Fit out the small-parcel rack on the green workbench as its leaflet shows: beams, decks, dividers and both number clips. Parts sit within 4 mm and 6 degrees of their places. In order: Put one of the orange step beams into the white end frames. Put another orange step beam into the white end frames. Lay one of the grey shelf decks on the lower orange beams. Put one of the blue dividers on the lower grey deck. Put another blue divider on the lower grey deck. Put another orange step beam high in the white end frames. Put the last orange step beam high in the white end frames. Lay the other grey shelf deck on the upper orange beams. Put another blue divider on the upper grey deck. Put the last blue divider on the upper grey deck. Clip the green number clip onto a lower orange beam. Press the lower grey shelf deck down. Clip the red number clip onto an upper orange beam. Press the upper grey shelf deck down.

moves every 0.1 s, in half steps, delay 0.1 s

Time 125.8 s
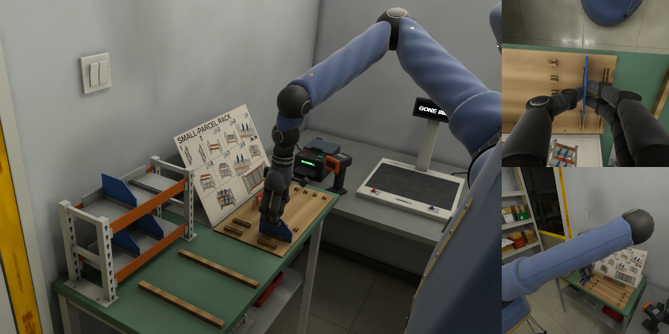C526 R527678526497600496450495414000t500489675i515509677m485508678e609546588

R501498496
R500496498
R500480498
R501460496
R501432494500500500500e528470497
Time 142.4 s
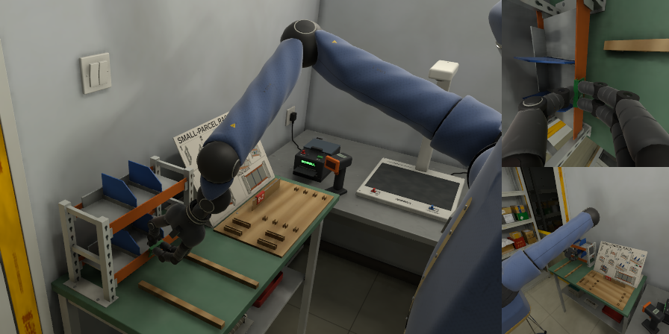C526 R451679484448580530569560460002t500473680i515497668m485497667e537552541

hold
hold
R500498498
R498498501
R493498504
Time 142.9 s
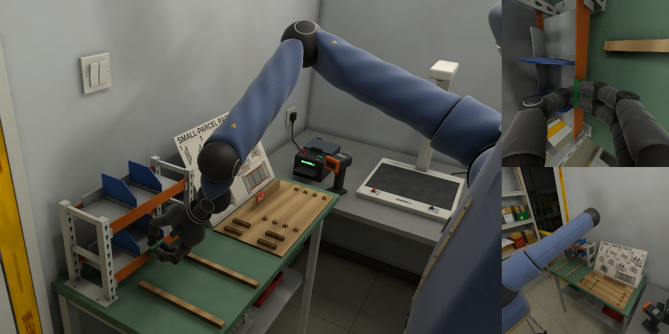C526 R451679485448580530569560460002t500473680i515497668m485497667e537552541

R492498506500500498500
R493496504
R491496504500500498500
R490496506m500499500
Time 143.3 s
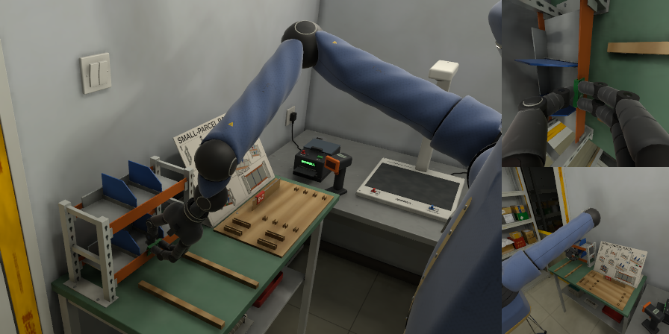C526 R450679486449581530570559460002t500472680i515497668m485497667e537553542

R488498505i500496498
R488498507500498498500m500498501
R488502507499498496500m500498500
R490504506497498495500
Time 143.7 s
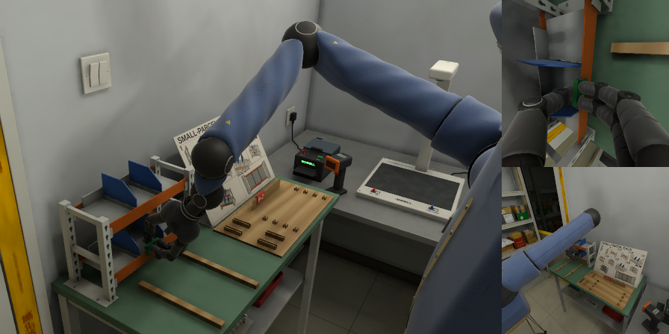C526 R448679487451582529572557460005t500471680i515498668m485498668e538553543

R493508504496500493500m500496498
R496508501494500490500
R498508500495500488500
R500506498495500488500
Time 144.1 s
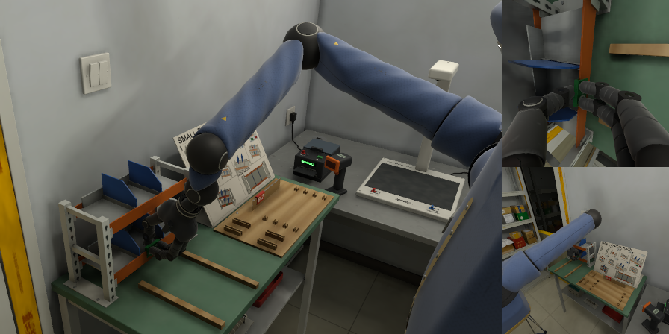C526 R448680487455586526575552458005t500472680i515499668m485499668e538554544

R501506496494498490500m500496498
Rm500497499
Rm500498500
Rm500499500
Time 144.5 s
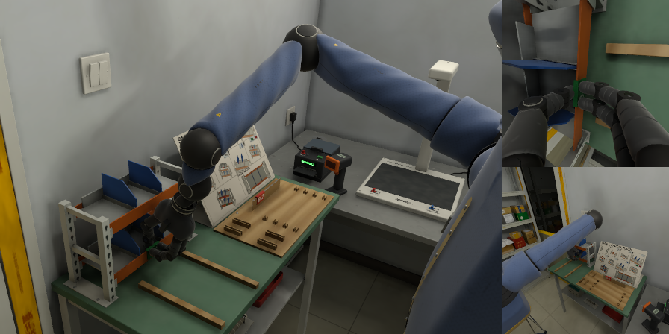C526 R449682487461589523578545457003t500472680i515498668m485498668e539555545

hold
Rt500506498i500496498m500499500
R500500498t500502499i500499499
R500498498t500499500i500501500m500501500
Rt500498500i500502500m500502500
R500496498t500497500i500504501m500504501
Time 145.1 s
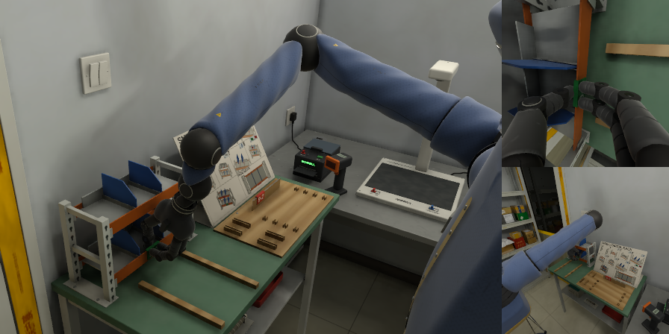C526 R449682487461589523578545457005t500471679i515499668m485498668e539555545

Rt500496500i500505501m500505501
R501494496t500492498i500520506m500520506
Rt500497498i500523508m500524507
Rt500500498i500522507m500522507
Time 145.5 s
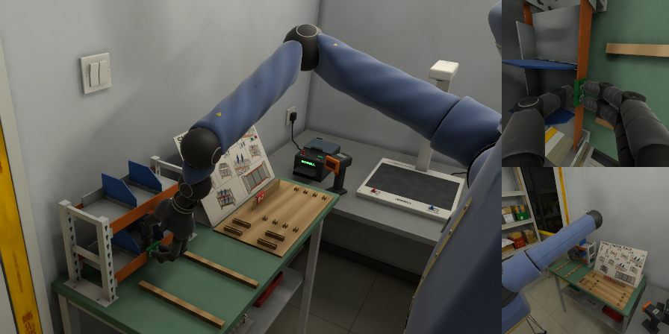C526 R449681487461589523578545457023t500465679i515511672m485510672e539555545

Rt500503499i500514504m500514504
hold
Rt500506499i500498501m500498501
R503496497504502507500t500506500i500497501
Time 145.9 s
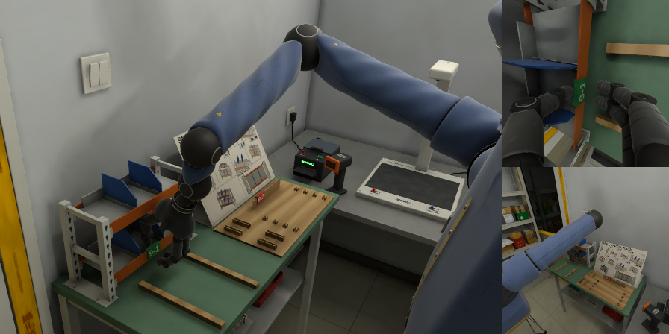C526 R449681487461589523578545457038t500468677i515528677m485528678e539555545

R505494495507502514500t500506500i500496501
R508490492510500517500t500500499i500496500m500496500
R511488490512500519500t500502499i500499500m500499500e492488483
R521486483510500517500t500509497i500496498m500496498
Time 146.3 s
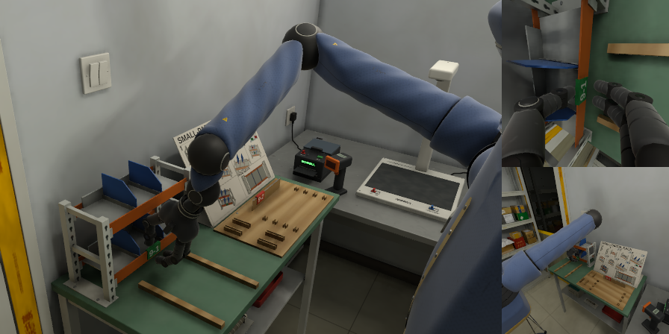C526 R450680486451582529572557460030t500471677i515524678m485523678e538553543

R535482476507500512500t500518494i500489496m500490496
R556474467502500500500t500525490i500482493m500483493
R571466462496500491500t500498502i500501502m500501502
R581462475493500486500t500495503i500503502m500503502e526462513
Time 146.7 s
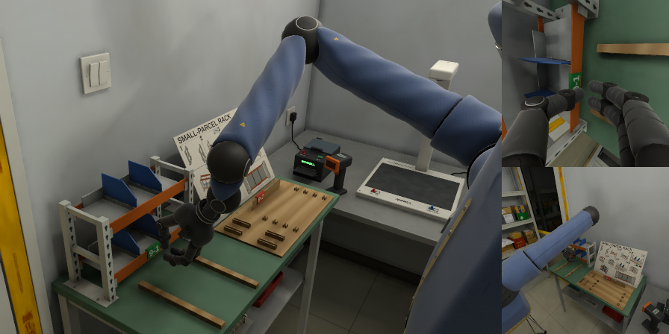C526 R461675480449581529571559461000t500491670i515511674m485512673e538548540

R583464498492500483500t500487506i500509504m500509504e543450525
R584468536490502481500m500504502e570456557
R584472569490502481500t500496502e595474588
R580476591488500481500e613492605
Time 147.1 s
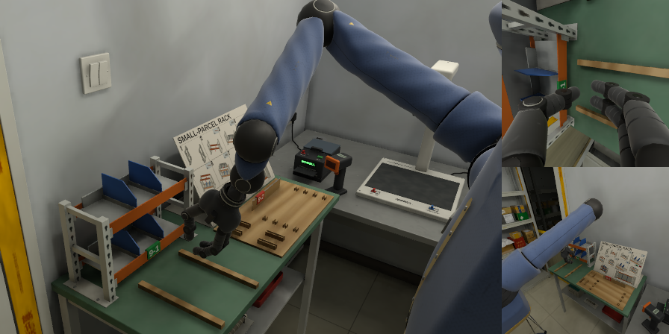C526 R477669484457587525576549457018t500479676i515519678m485520678e547540546

R576478600488500481500e623500608
R566484606488500481500e625510600
R561488610489500479500e627518592
R551490614491500479500e618522578
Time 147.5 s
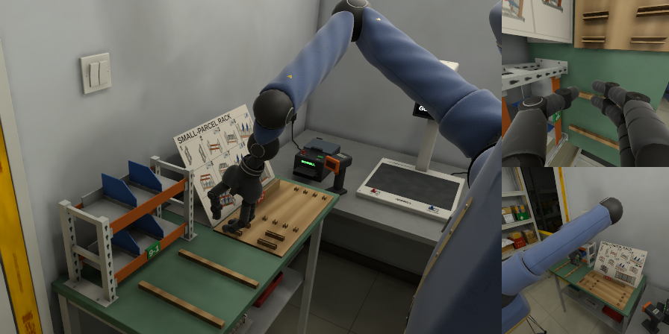C526 R493665507469594517581535454020t500478676i515520678m485520678e572538568

R547494617490502481500e611524566
R542498620490502481500e602522555
R542498620490500481500e591524546
R540496618490500481500e579522537
